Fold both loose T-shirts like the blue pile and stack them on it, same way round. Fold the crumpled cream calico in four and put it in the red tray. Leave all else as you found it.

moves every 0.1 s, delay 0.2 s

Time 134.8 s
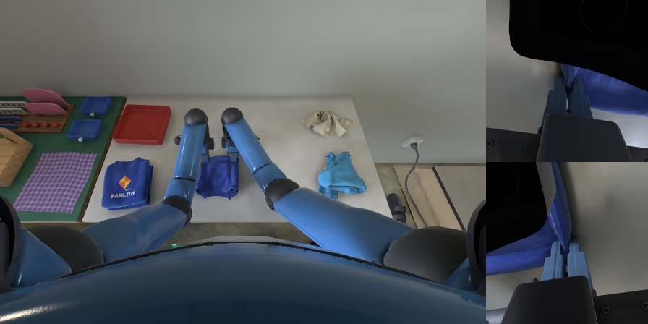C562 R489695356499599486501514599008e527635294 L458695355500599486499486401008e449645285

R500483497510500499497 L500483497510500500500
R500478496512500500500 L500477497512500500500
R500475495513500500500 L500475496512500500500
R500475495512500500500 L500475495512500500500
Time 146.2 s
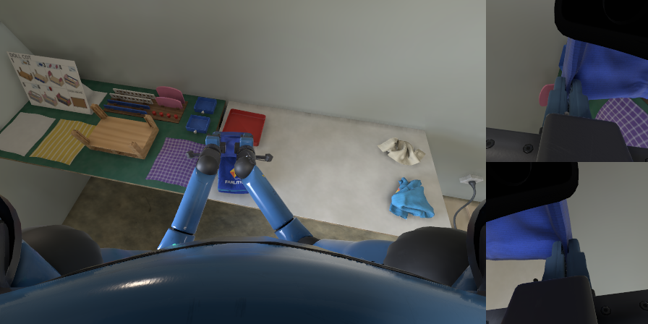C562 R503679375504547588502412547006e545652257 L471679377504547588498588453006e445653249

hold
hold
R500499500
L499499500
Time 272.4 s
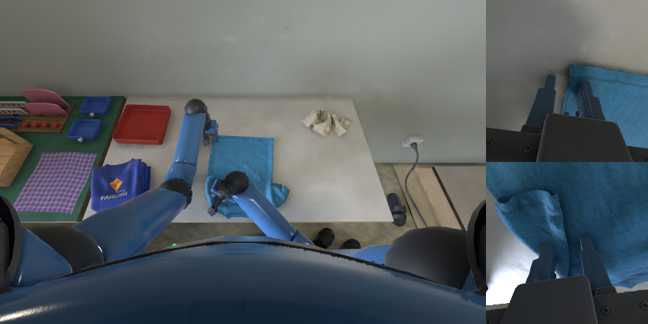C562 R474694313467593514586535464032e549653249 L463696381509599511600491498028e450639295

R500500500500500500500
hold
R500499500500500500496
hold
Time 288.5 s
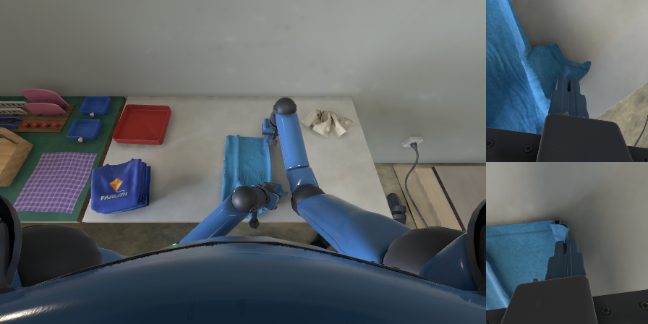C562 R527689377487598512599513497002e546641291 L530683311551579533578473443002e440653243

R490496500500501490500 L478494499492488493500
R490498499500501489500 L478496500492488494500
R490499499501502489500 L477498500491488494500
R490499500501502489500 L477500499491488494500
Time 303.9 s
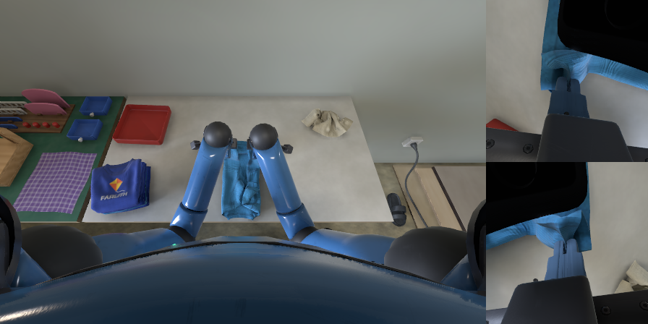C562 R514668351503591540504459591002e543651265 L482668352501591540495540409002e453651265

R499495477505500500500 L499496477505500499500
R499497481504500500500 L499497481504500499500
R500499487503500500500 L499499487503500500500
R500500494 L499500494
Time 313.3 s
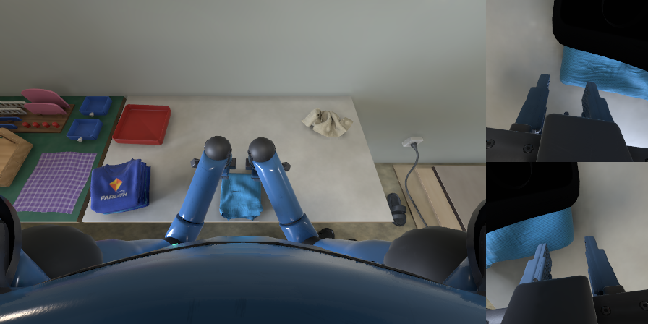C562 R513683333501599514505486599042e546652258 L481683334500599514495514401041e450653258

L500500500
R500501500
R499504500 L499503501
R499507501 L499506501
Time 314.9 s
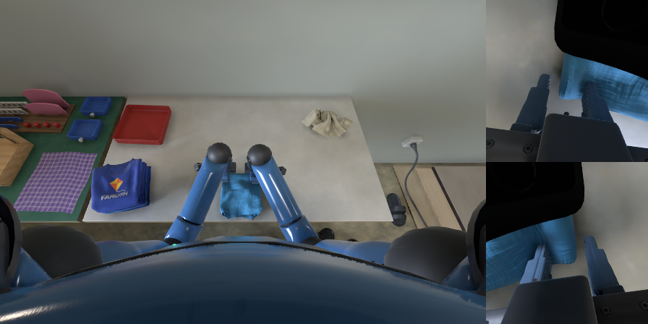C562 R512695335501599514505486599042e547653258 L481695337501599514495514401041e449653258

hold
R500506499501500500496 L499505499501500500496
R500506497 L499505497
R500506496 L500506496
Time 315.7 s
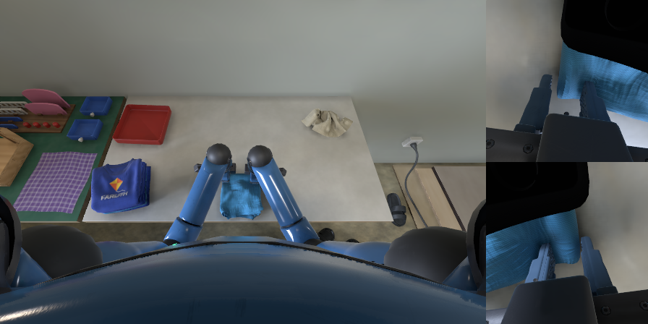C562 R512695334500599514505486599034e547653256 L481695336501599514495514401032e449653256

R500507496500500500496 L499506496
R500507496 L499506496500500501496
R501507496500500499496 L499506496
R501507495 L499506496499500500496
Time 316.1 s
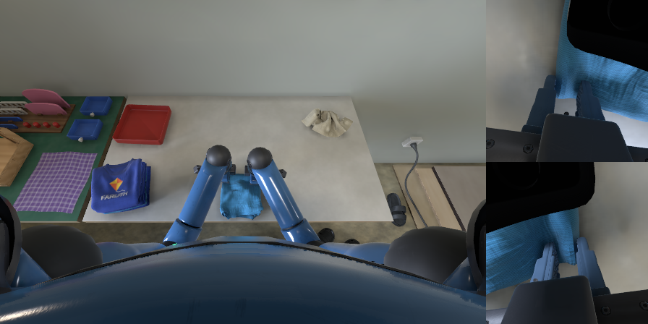C562 R512695333500599514505486599025e548653255 L481695334501599514495514401023e448653255

R500507496500500500496 L499506496499500500500
R500507497499500500500 L499506497500500501496
R501506498499500500496
L499506499499500501496
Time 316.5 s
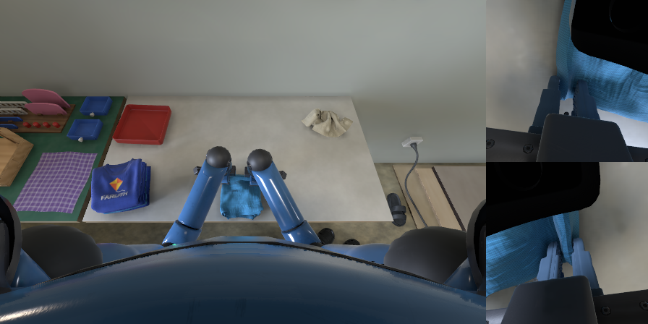C562 R512695331500599515505485599016e549653254 L481695333501599514495514401016e448653254

R501506500500500499497
L499506500499500500497
R501506500500500499497
L499506500500500501497
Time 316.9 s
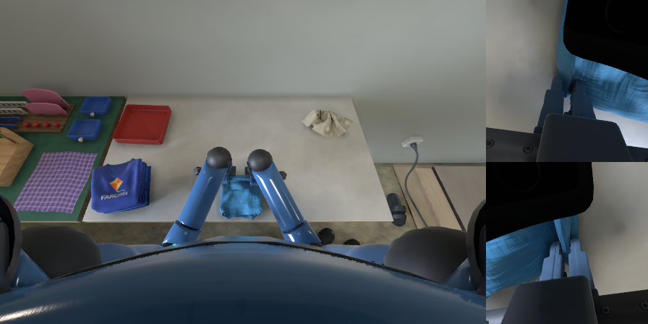C562 R512695331501599515505485599010e549653254 L481696333501599514495514401011e448653254

R501506500499500500500
L499505500500500501497
R501506500499500499497
R500506500500500499506 L499506500
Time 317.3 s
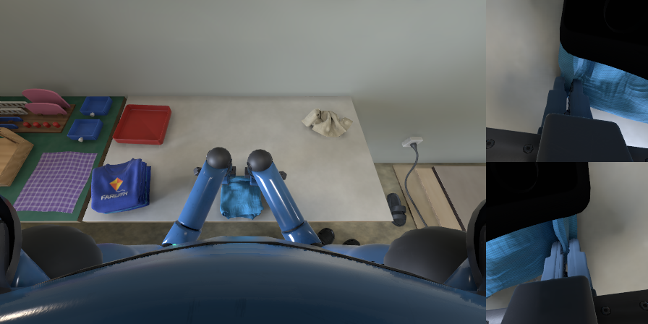C562 R512696331500599515505485599008e549653254 L481696333501599514495514401008e448653254

R500506500500500500506
hold
L499506500499500500506
hold
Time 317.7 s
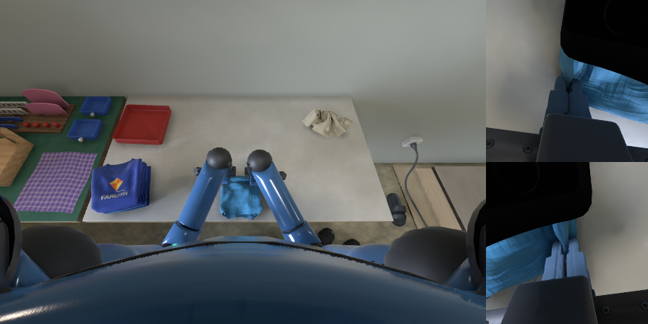C562 R512696331500599515505485599006e549653254 L481696333501599515495515401006e448653254

hold
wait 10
R501501500501500499500 L499501500501499501500
R501496500502500499500 L498495499503499501500
R501488500504500499500 L499488499504500501500
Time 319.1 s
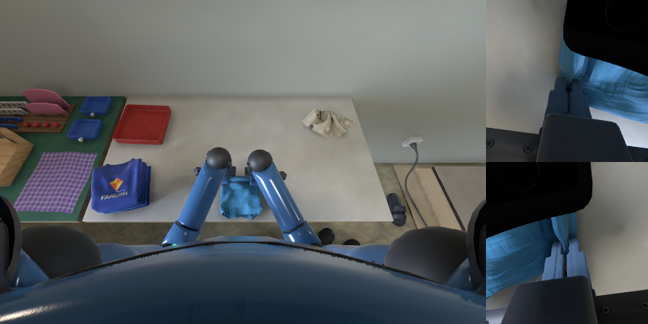C562 R512696331500599515505485599007e549653254 L481696333501599514495514401006e448653254

R501481499506499499500 L500481498506500500500
R501478499508499499500 L500478498509499500500
R501478500510499500500 L500478499511499500500
R501478502512499500500 L500478500512499500500
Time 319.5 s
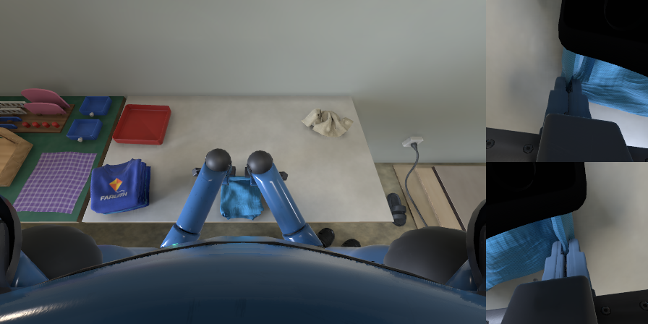C562 R512690330502598521504479598007e550653250 L481690332500598521496521402005e447653250

R501479502513498500500 L500479500512498500500
R501479502513498499500 L501479500513498500500
R501480502513499499500 L501479500513499500500
R500483501510499500500 L501483500510499499500
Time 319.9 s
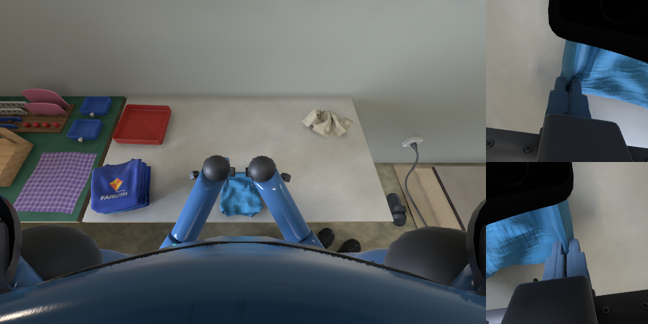C562 R513681331501593537502463593007e553653246 L481681332500593537498537407005e444653244

R500488500507499500500 L501489500507499499500
R501494501504499500500 L500494501504500500500
hold
L500500500
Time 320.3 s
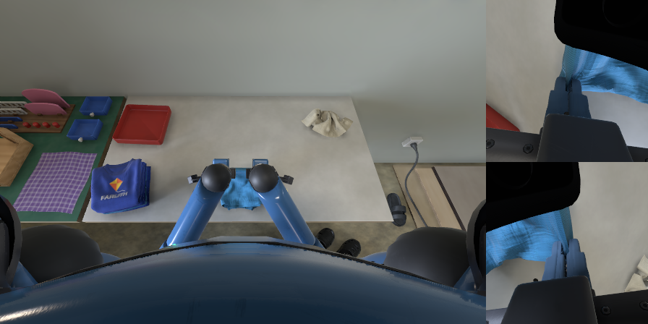C562 R513673332501586551501449586007e556653242 L481673332500586551500551414005e440653240

hold
hold
hold
hold
R500497500e500497500 L500497500e500497500
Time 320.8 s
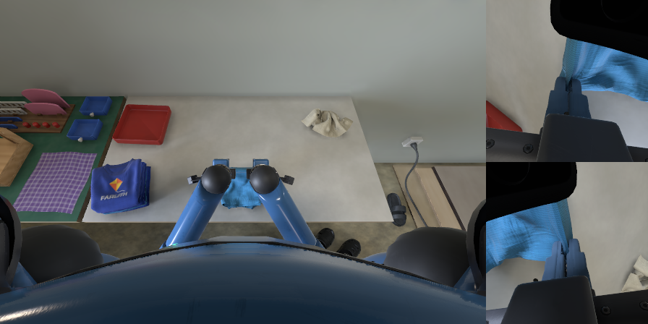C562 R513673332501585552500448585007e556653241 L481673332500585552499552415005e440653240

R500491500e500491500 L500491500e500491500
R500485500e500485500 L500485500e500485500
R500480500e500481500 L500480500e500481500
R500476499e499479501 L500476500e501479501
R500473500e499479502 L500474500e501479502
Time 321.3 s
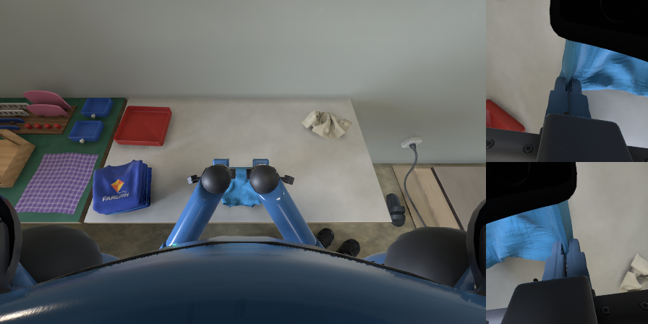C562 R513673332500585552500448585007e556653241 L481672332500585552499552415005e440653240

R500477500e499480501 L499477500e500480501
R500480500e500480500 L499480500e500480500
R500480500e500480500 L500480500e500480499
R500481500e500480500 L500481499e499480499
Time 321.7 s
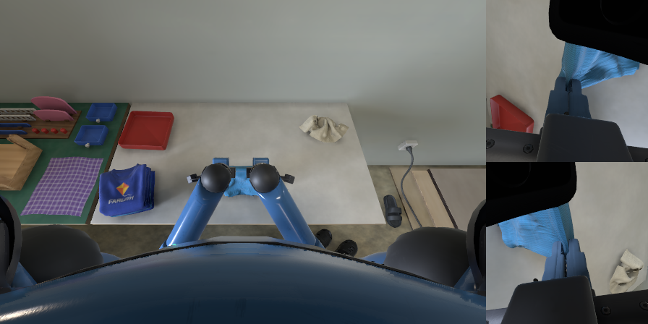C562 R513671332500585552500448585007e555653242 L481671332500585552499552415005e441653240

R500481500e500480500 L500481500e499480499
R500479499e500480500 L500480500e500480500
R500480500e501480499 L500480500e500480500
R500481500e501480499 L500481500e499480499
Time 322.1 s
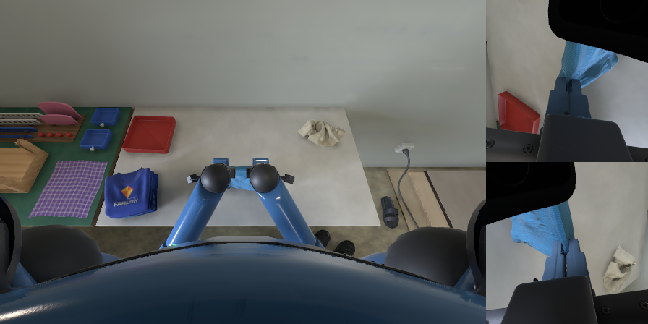C562 R513671332501585552500448585007e555652242 L481671332500585552499552415005e440652240

R500480500e500480500 L500480500e500480500
R500480500e500480500 L500480500e500480500
R500480500e501480499 L500480500e499480499
R501481500e501480499 L500480500e499480499
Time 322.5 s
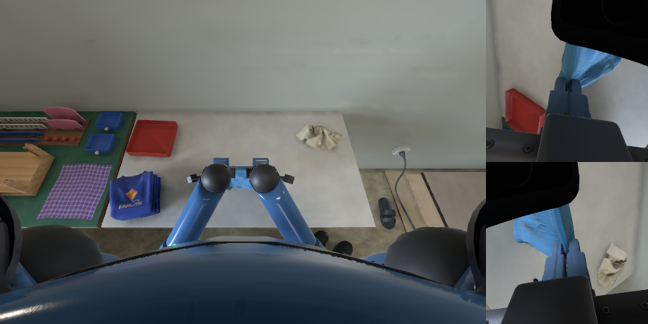C562 R513671332501585552500448585007e555653242 L481671332500585552499552415005e440653240

R501480500e500480500 L500480499e499480499
R500482499e501480499 L500482499e499480499
R500486500e502480498 L500486500e498480497
R500492500e501487498 L500492500e499487498
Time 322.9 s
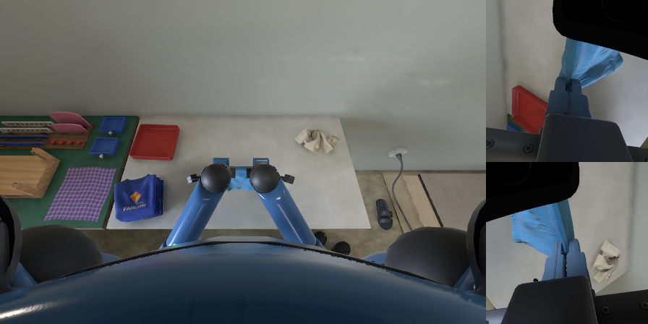C562 R513671332501585552500448585007e555653242 L481671332500585552499552415005e440653240

hold
hold
hold
hold
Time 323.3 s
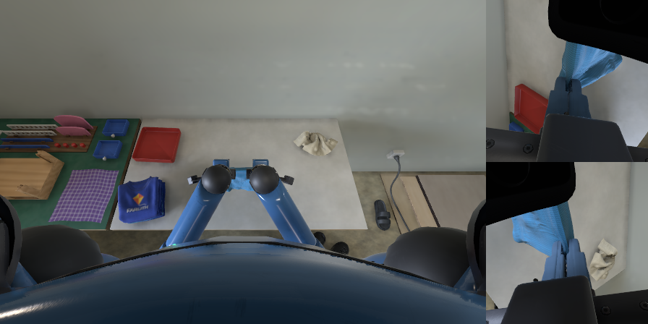C562 R513673332501585552500448585007e556653241 L481673332500585552499552415005e440653240

hold
hold
hold
hold
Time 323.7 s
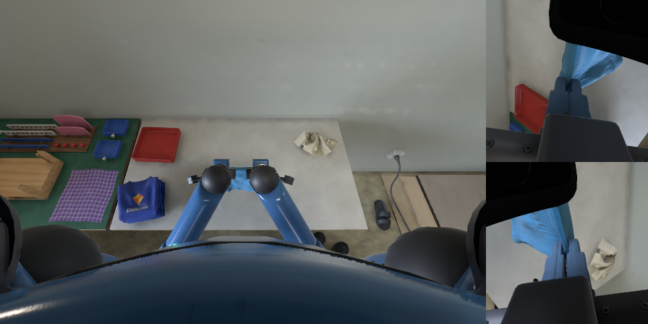C562 R513673332501585552500448585007e556653241 L481673332500585552499552415005e440653239

hold
hold
hold
hold
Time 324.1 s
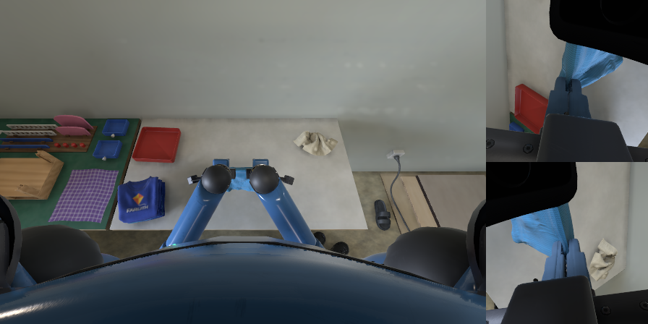C562 R513673332501585552500448585007e556653241 L481673332500585552499552415005e440653240

hold
hold
hold
B500503501
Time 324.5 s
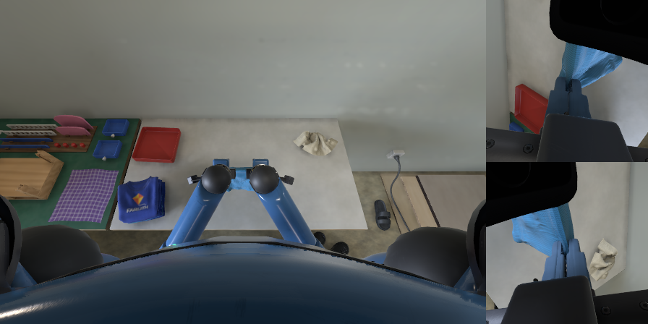C562 R513673332501585552500448585007e556653241 L481673332500585552499552415005e440653240

B498508503
B496514505
B495521507
B494527510
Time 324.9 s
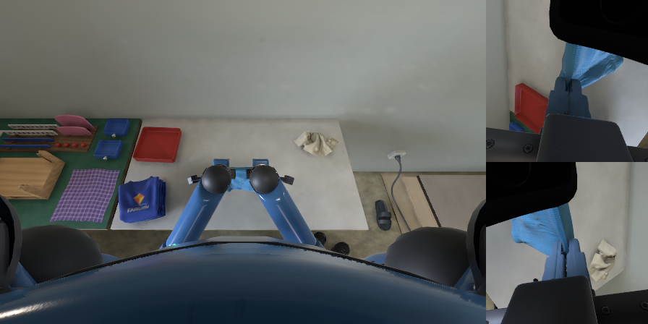C562 R513673332500585552500448585007e554653241 L481673332500585552499552415005e439653239

B492532512
L497500500 B490537513
B490541514
B489544516
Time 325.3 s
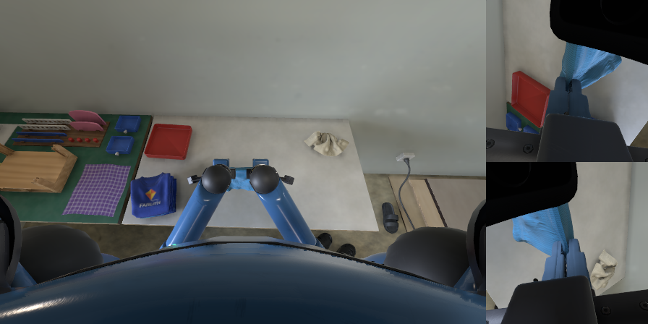C562 R513673332500585552500448585007e555653241 L481673332500585552499552415005e440653239

B488546517
B487548518
B487549518
B488549518
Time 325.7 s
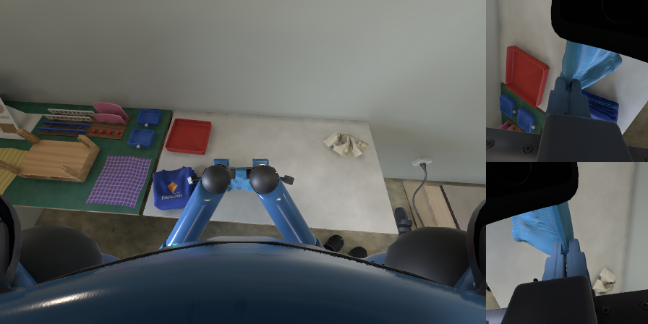C562 R513673331500585552500448585007e556653241 L481673332500585552499552415005e440653239

B488549518
B488547517
B488545516
B490541515
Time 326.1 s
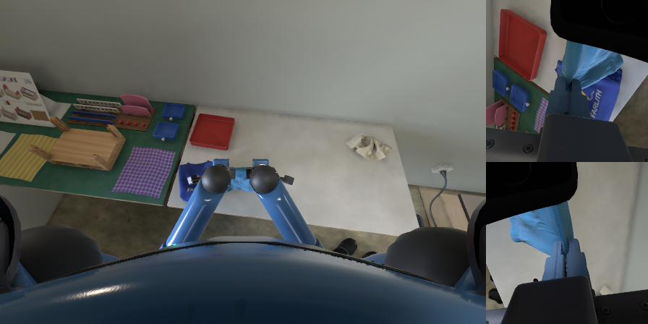C562 R513673332501585552500448585007e556653241 L481673332500585552499552415005e440653240

B491537514
B492533512
B493528510
B495522508
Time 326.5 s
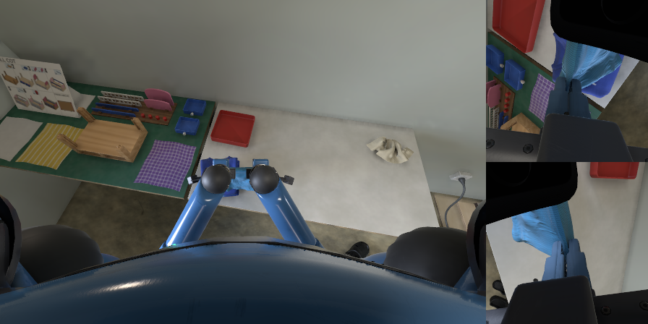C562 R513673332501585552500448585007e557653241 L481673332500585552499552415005e441653240

B496515506
B498509503
hold
hold
